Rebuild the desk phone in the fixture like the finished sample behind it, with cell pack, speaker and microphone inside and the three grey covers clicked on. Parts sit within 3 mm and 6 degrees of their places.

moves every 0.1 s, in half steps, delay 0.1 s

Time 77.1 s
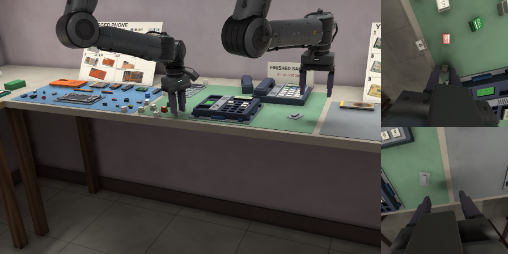C521 R595601556500600500591500459071e533541494 L484621588500600500579500562026e423537530

L500500500500500500483
hold
hold
hold
hold
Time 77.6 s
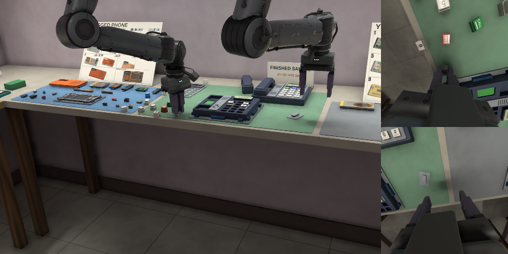C521 R595601556500600500591500459071e533541494 L484621588500600500579500562013e423537530

hold
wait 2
L500490500500500500506
L504478500500504500500
L515456502500522500500
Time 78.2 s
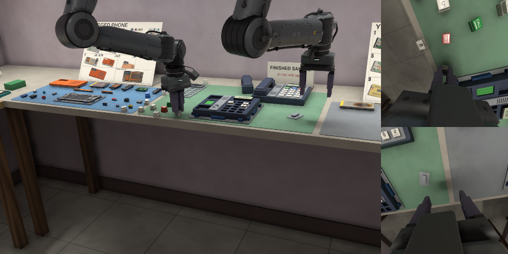C521 R595601556500600500591500459071e533541494 L484620588500600500579500561013e422537531

L530440503501542502500
L543448502499562503500
L557466501499580503500
L564482498501590502500
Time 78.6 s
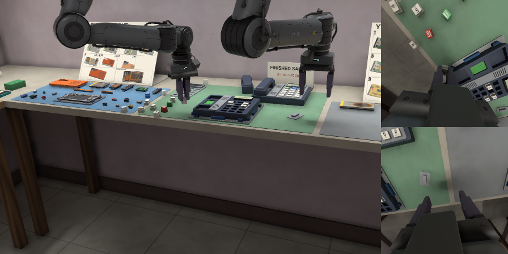C521 R595601556500600500591500459071e533541494 L491609588498600501596501527013e414539545

L564496498501592502500
L563500499501592502500
L566500500503590501500
L566500500503590501500
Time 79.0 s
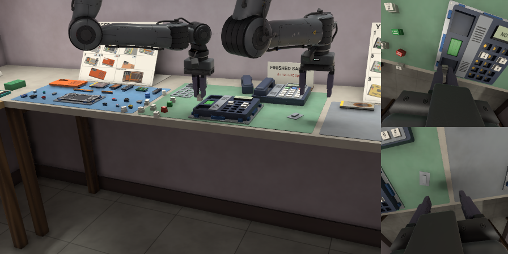C521 R595601556500600500591500459071e533541493 L506607588498600504590503458013e420542557

L563500499503590501500
L563500499503590498500
L563500499503590498500
L564500501503590498500
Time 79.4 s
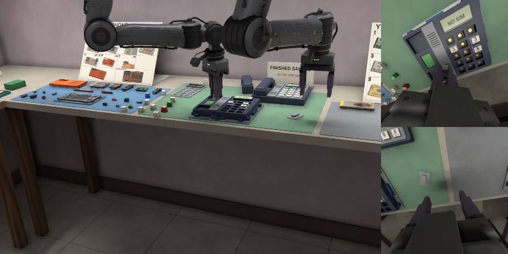C521 R595601556500600500591500459071e533541493 L520608588502600507541505409013e430545563

L564500501503590498500
L557504501503584498500
L549508500502574496500
L533514501501550497500
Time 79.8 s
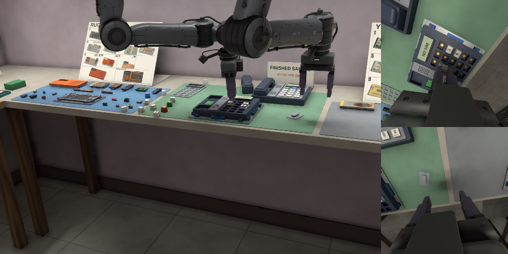C521 R595601556500600500591500459071e533541493 L535609588508599506469508405013e443546568

L519520500499524498500
L506518499499510498500
L500512500
hold
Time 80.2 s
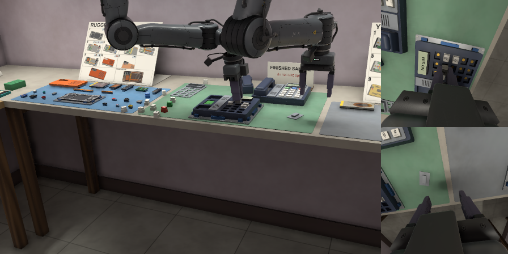C521 R595601556500600500591500459071e533541494 L537612588510599504458508409013e445545570

L500502500
hold
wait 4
L500504500
L500508500
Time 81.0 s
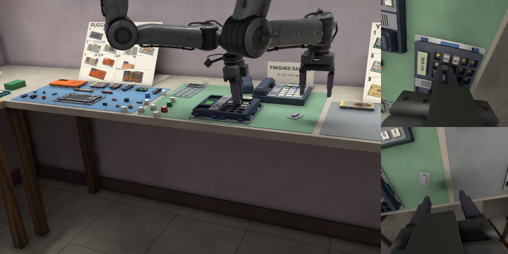C521 R595601556500600500591500459071e533541494 L537613588510599505459508409013e445545570

L498508501501500502500
L498506501500500504500
L500506500496500512500
L501508502492500517500
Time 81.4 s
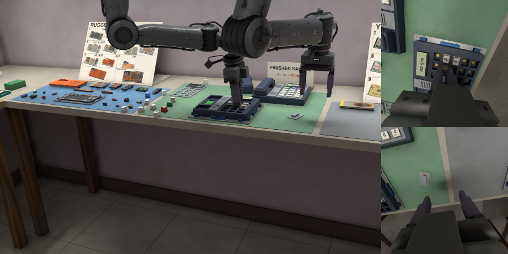C521 R595601556500600500591500459071e533541494 L537614588509600505459508409013e446545570

L501512502493500511500
L501512502
L500506500
hold
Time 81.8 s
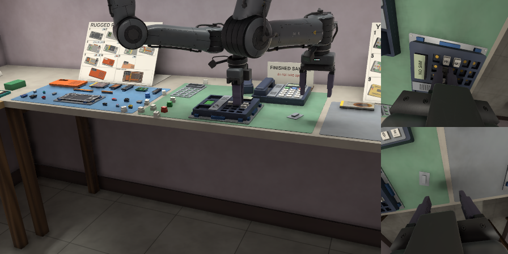C521 R595601556500600500591500459071e533541494 L537616588500600500458500409013e452545568

hold
L500500500500500500510
L500500500500500500506
hold
hold
